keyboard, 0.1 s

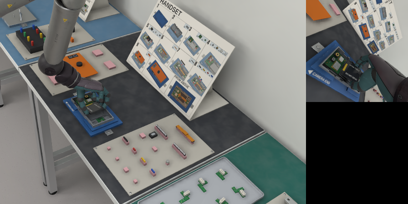R -132 938 1063, 20 95 -23, 82 -4 58, 47, tips 15 16 124, 24 78 125, 6 78 125, -10 43 56, -22 42 51. Base. Camera 979, 5 64 76, 100 -7 0

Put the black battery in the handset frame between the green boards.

> x14 thumb -1 -3 1 index 1 2 1 middle 0 2 1
